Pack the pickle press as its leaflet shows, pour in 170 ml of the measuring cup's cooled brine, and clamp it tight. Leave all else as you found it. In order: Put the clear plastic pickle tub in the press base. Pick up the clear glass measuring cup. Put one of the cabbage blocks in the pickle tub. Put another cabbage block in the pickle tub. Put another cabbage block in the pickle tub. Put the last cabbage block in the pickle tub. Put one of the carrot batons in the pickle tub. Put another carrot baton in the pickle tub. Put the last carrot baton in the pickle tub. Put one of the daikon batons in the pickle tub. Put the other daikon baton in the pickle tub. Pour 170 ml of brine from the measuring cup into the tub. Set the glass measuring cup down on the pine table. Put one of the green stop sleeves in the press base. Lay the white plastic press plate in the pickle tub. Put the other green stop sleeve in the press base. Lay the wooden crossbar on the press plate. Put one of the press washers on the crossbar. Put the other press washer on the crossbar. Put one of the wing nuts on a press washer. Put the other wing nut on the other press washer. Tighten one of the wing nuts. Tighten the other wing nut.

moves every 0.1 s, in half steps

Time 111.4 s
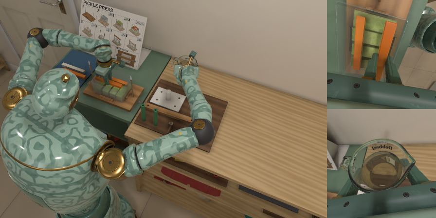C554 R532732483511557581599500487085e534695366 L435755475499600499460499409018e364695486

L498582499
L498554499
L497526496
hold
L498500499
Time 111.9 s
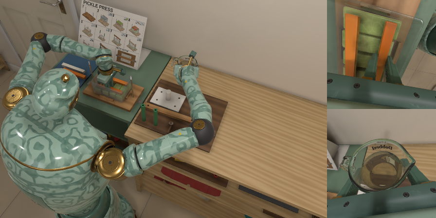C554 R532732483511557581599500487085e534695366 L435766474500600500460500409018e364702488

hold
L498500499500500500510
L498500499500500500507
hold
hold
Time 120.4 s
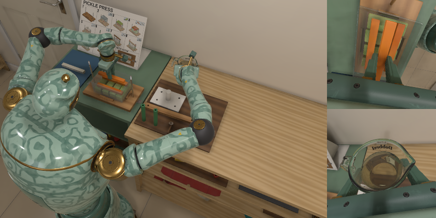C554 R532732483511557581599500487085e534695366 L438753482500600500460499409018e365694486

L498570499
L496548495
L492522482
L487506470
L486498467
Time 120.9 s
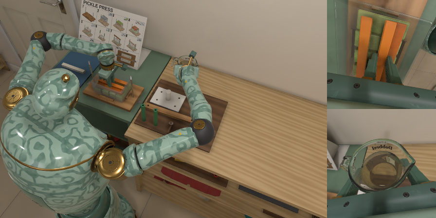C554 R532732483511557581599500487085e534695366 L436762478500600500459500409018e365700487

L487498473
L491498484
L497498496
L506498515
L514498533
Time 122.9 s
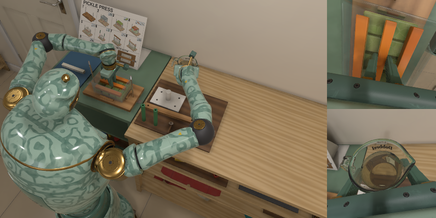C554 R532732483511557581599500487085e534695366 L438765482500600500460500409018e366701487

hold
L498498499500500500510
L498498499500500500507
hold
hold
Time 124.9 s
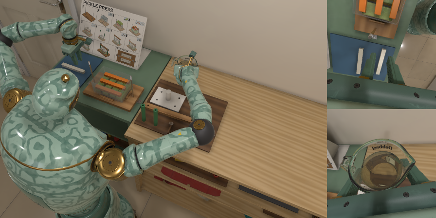C554 R532732483511557581599500487085e534695366 L395735491501600500459500409025e327690477

L411556518
L414560517
L417558514
L425552512
L445536509
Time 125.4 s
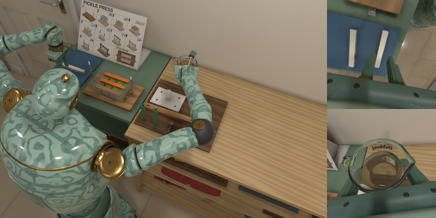C554 R532732483511557581599500487085e534695366 L374750496500600500460500409025e309703468

L466522504
hold
L496502498
hold
hold
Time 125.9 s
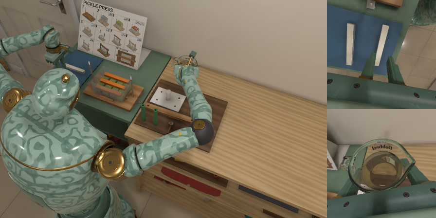C554 R532732483511557581599500487085e534695366 L372752496500600500459500409025e306705466

L495528502500500500503
L489560503
L486584504
L485590506
L490580501
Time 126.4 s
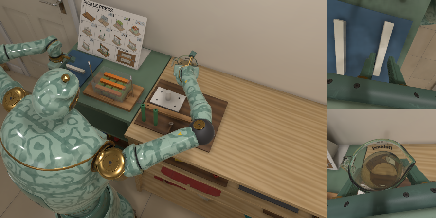C554 R532732483511557581599500487085e534695366 L369770498499600500460499409028e305710465

L496560500
L498532499
hold
hold
hold
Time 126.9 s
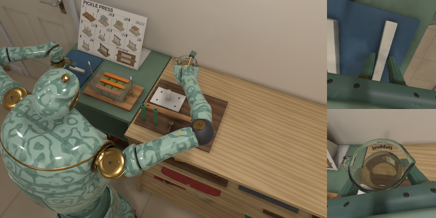C554 R532732483511557581599500487085e534695366 L369777498500600500460500409028e305711465

hold
hold
hold
L501498498
hold
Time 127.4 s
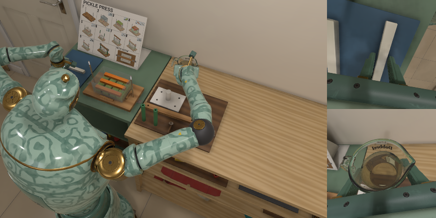C554 R532732483511557581599500487085e534695366 L369776498500600500460500409028e305711466

hold
hold
L498500499500500500481
hold
hold
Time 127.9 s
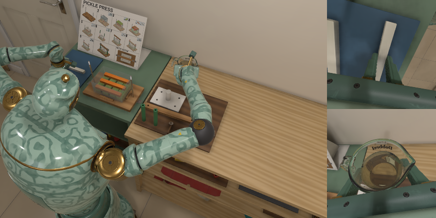C554 R532732483511557581599500487085e534695366 L369776498500600500460500409018e305711466

hold
L500484500
L500460500
L508434498
L523414495e514472512
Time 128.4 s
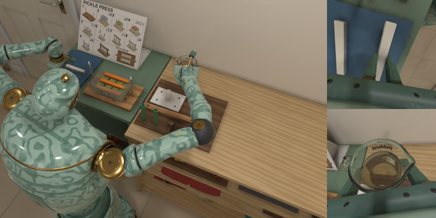C554 R532732483511557581599500487085e534695366 L370767498500600500460500409018e305710465

Re500496500 L541408492e529458522
L552406492e539454528
L557410492e544450528
L561408492e553446529
L562406490
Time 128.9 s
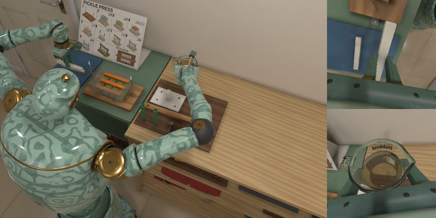C554 R532732483511557581599500487085e534695366 L385742496500600500459500409018e315697472

L563412489
L575428488
L590452485
L602474485
L607490483
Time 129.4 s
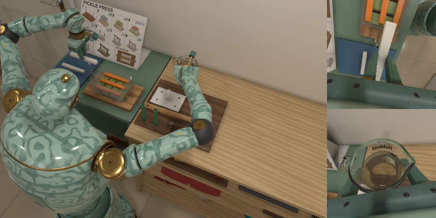C554 R532732483511557581599500487085e534695366 L408728492499600500459499409018e336685479

L606500485
L609504484
L600518484
L592542486
L572552489
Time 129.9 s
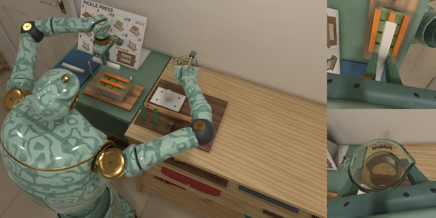C554 R533732483511557581599500487085e534695366 L435734488499600499459499409018e362684483

L547548494
L524534497
L508516498
hold
hold
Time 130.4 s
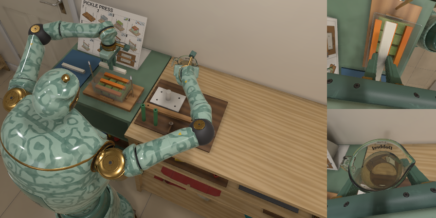C554 R532732483511557581599500487085e534695366 L440739488500600499459499409018e368688484

hold
hold
hold
L496498498
hold
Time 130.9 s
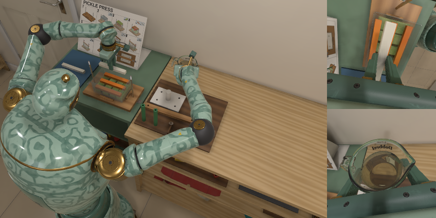C554 R532732483511557581599500487085e534695366 L440740488500600499459499409018e368688484

hold
hold
L496534500
L493570501
L493590501
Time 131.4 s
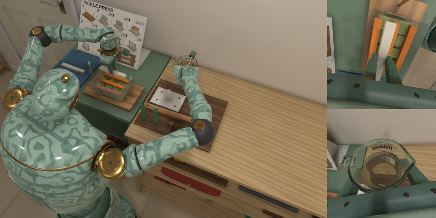C554 R532732483511557581599500487085e534695366 L439747488500600500459499409018e367692485

L496590498
L497572496
L497548496
L498522499
L498506499
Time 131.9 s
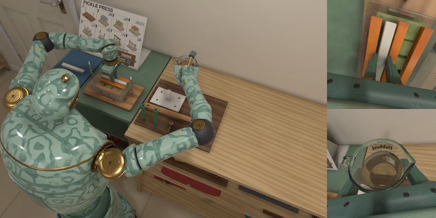C554 R532732483511557581599500487085e534695366 L439763488500600500459500409018e367701487

hold
hold
L498504499500500500510
L498504499502500501507
hold
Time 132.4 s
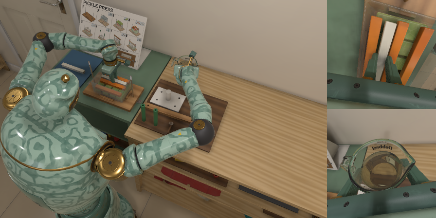C554 R532732483511557581599500487085e534695366 L439763488500600501459501409018e367701487

L498504499499500502500
hold
hold
L498484499
L498446499
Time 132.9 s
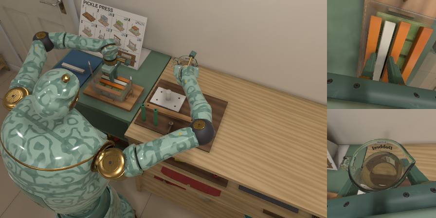C554 R532732483511557581599500487085e534695366 L439762488500600500459500409025e367700487

L488416505
L469410515
L449420527
L434428534
L424436539
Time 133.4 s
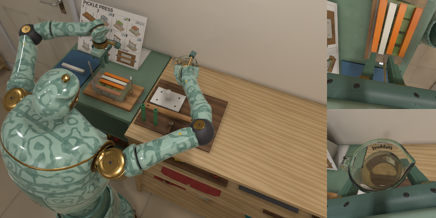C554 R532732483511557581599500487085e534695366 L427740494500600500459500409025e357689485

L421442541
L414454545
L408478548
L408508548
L411532547
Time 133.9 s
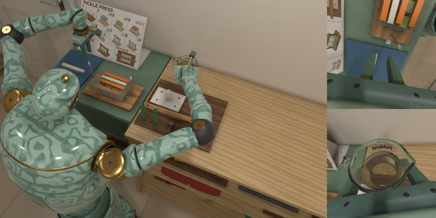C554 R532732483511557581599500487085e534695366 L404734507500600500459500409025e339687481

L413546546
L417550544
L418552542
L418552542
L428542536500500500500
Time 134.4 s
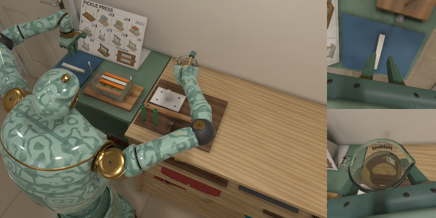C554 R532732483511557581599500487085e534695366 L383748519500600500459500409025e325696478

L446532528
L469518515
L485506506
hold
L499498497
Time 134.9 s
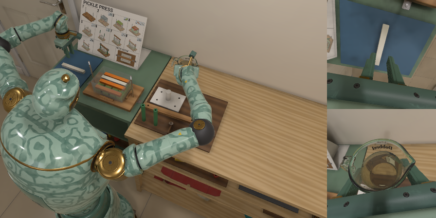C554 R532732483511557581599500487085e534695366 L377751522500600500459500409025e321699476

hold
L498516499500500500503
L495544502
L489574503
L486594504
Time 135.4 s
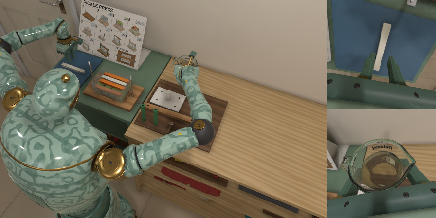C554 R532732483511557581599500487085e534695366 L376763523500600500459500409028e321702477

L487590502
L493572501
L496546498e502506501
L499518497e502500501
L499502497
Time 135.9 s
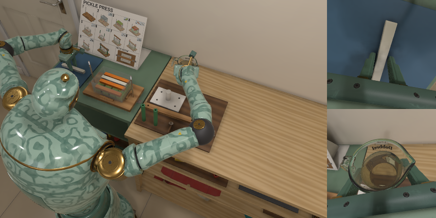C554 R532732483511557581599500487085e534694366 L375777523500600500459500409028e321707477

hold
hold
hold
hold
L501498498
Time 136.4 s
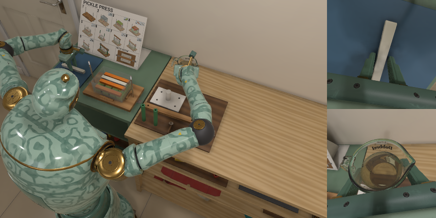C554 R532732483511557581599500487085e534695366 L375777523500600500459500409028e321707477

hold
hold
hold
L498498499500500500481
hold
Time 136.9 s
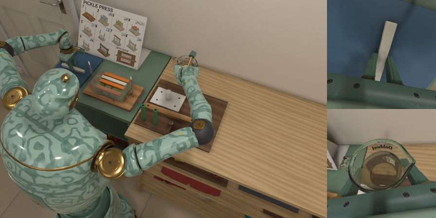C554 R532732483511557581599500487085e534695366 L375777523500600500459500409019e321707477

hold
hold
L501484498
L501458498
L507432492
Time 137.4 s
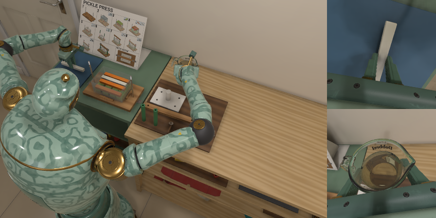C554 R532732483511557581599500487085e534695366 L375771523500600500460500409018e320706477

L518412483
L531402476
L542398468
L547398464
L547400460
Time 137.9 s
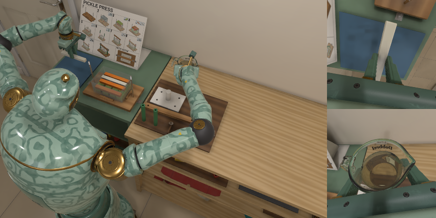C554 R532732483511557581599500487085e534695366 L385746516500600500459500409018e323697477

L551406457
L559414455
L570434447e547452505
L580464436
L586486430
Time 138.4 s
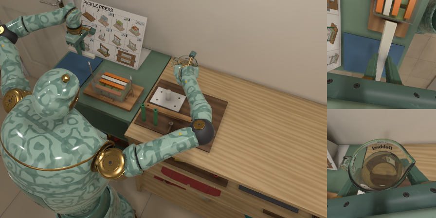C554 R532732483511557581599500487085e534695366 L403729501499600500459500409018e334686479

L589496428
L591500429
L592502427
L587516431
L580540436
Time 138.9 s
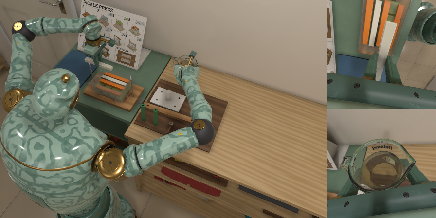C554 R533732483511557581599500487085e534695366 L427731483499600500459499409018e353683482

L562552449
L541550466
L521534482
L507516492501500498500
hold
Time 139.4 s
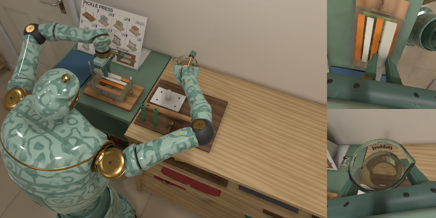C554 R532732483511557581599500487085e534695366 L435741477500600500459500409018e363688484

hold
hold
hold
L497500501
hold
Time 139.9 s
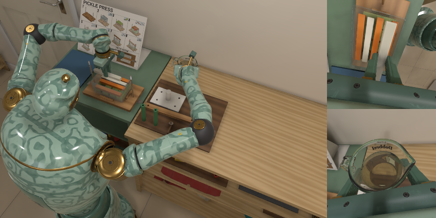C554 R532732483511557581599500487085e534695366 L435741477500600500459500409018e363688484

hold
hold
L497526496
L497558494
L498582495
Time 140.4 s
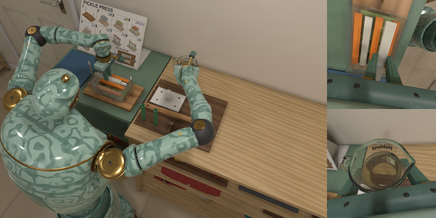C554 R532732483511557581599500487085e534695366 L434749477500600500459500409018e363691485

L499588497
L499570497
L496548498
L497522496
L499506497
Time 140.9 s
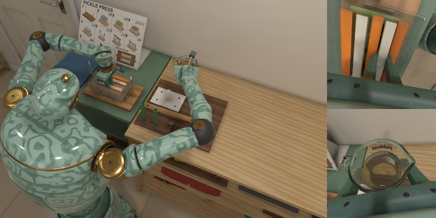C554 R532732483511557581599500487085e534695366 L434763476500600500460500409018e363700487

hold
hold
L498500499500500500510
L498500499500500500507
L499500497
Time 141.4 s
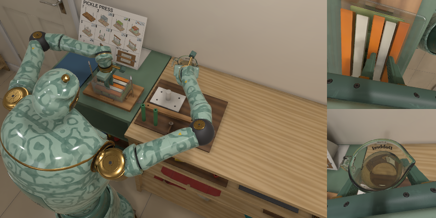C554 R532732483511557581599500487085e534695366 L434763476500600500460500409025e363700487

hold
R481494501500496500500 L501480498
R451492506500490500500 L501444498
R418488512501484498500 L486420501500492500500
R396484516501480498500 L461424504500476500500
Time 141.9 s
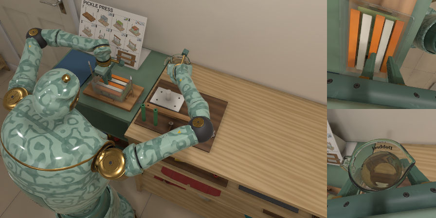C554 R520731485504557582600500495085e533694369 L433751477500600500464500407025e362695486

R386484518500476500500e483486536 L439440512500458500500
R386484518500476500500e481484535 L421454516500446500500
R383484518502476501500e476486544 L411462518500438500500
R381484518502476501500e474486543 L406466517499434502500
R381484518501476498500 L404470518499434502500
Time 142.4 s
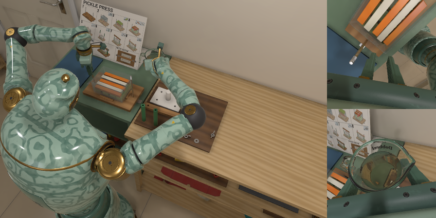C554 R489728491486557581599500517085e528690379 L411740482501600500516500401025e341692483

R384484517501476498500 L402478517501434503500
R384486517500476500500 L402488517501432503500
R387486516500476500500 L406496517501434503500
R385486515500476500500 L419500515499444502500
R385484515502476501500e451494553 L438500510499458502500
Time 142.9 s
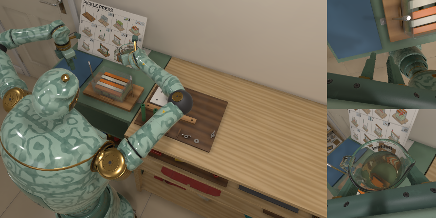C554 R458725496469558575592499539085e517689393 L387738486501600500566499425025e319697475

R387484516502476501500e448494549 L463500505501474503500
R388484517500476500500 L483500502
R402486513500480500500 L496498500
R427490508502486501500 L499498497500500500500
R455490503502490501500 L501498498
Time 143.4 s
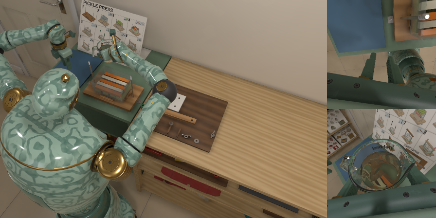C554 R433723500456558568584499555085e503689405 L384738487500600500572500430025e315699472

R484494500
R498494499
hold
hold
hold
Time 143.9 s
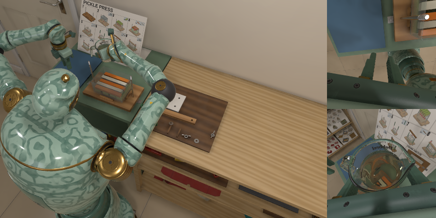C554 R432722500455558568583499555085e502689406 L384738487500600500571500430025e315699472

hold
B496500501
B484499502
B468498504
B456497507
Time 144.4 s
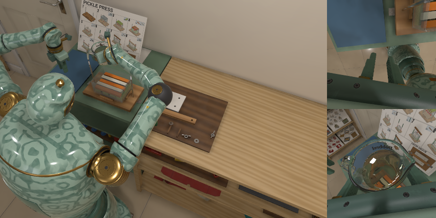C554 R427723493455558567583499556085e498689401 L379739479500600500572500431025e311699466

B450496508
B452496507
B460497505
R504500502 B474498503
hold
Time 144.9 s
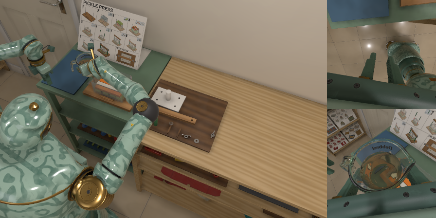C554 R414722474454558567582499558085e487689384 L366738460500600500573500432025e298699445

hold
hold
hold
hold
hold
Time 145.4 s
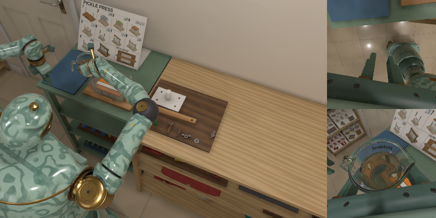C554 R414722475454558567582499558085e487689383 L366738461500600500573500432025e298699444

hold
hold
hold
R490520501 L501498498
R481546510 L503498499
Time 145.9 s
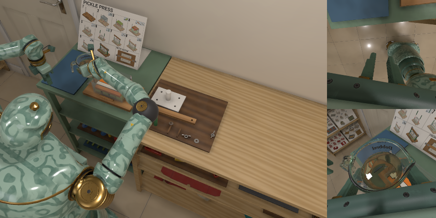C554 R413726476454558567582499558085e486690384 L367738461500600500573500432025e298699445

R473568517
R471572516
R474562511
R483540507
R492518502
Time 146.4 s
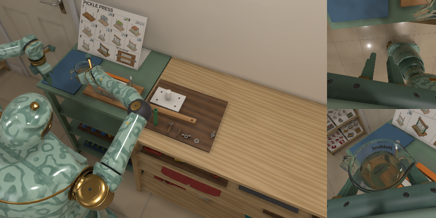C554 R407741480454558567582499558085e481699390 L367738461500600500573500432025e298699445

hold
hold
hold
hold
hold
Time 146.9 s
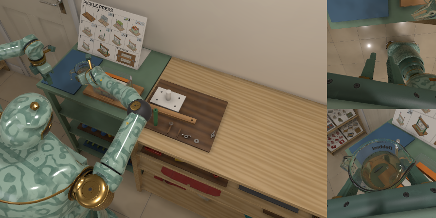C554 R407742480454558567582499558085e480699390 L367738461500600500573500432025e298699445

L502498496
hold
hold
hold
R496494498500500504500
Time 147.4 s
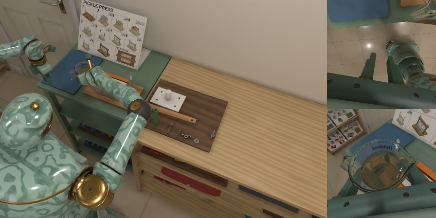C554 R407742480454558567582499558085e480699390 L367738461500600500573500432025e298699445

R495492497497500510500
R493490496494500519500
R491488495491500529500
R489488494487500536500
R489488494486500538500
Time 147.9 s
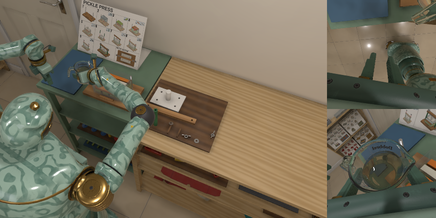C554 R404740479440551562579524557085e483706390 L367738461500600500573500432025e298699445

R491488495487500536500
R493490496488500535500
R493500496489500533500
R495508497490500531500
R499504497493500521500
